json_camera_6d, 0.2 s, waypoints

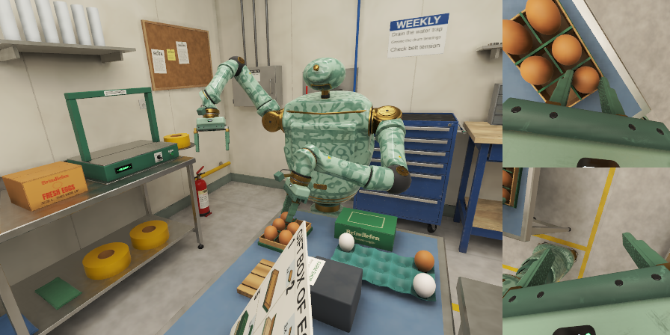R -156 -77 1087, 5 100 -2, -100 5 6, 110. L 122 163 929, -29 93 24, -19 -30 94, 41. Base. Camera 501, -6 -95 -31
{"right": {"position": [-0.156, -0.077, 1.087], "rotation": [-0.065, -0.021, -0.998, -0.997, 0.049, 0.064], "gripper": 0.110}, "left": {"position": [0.122, 0.163, 0.929], "rotation": [-0.939, -0.225, -0.258, -0.185, -0.301, 0.936], "gripper": 0.041}, "base": [0.000, 0.000, 0.000]}

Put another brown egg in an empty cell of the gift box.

{"right": {"position": [-0.156, -0.077, 1.087], "rotation": [-0.065, -0.021, -0.998, -0.997, 0.049, 0.064], "gripper": 0.110}, "left": {"position": [0.122, 0.164, 0.928], "rotation": [-0.940, -0.225, -0.259, -0.185, -0.301, 0.935], "gripper": 0.056}, "base": [0.000, 0.000, 0.000]}
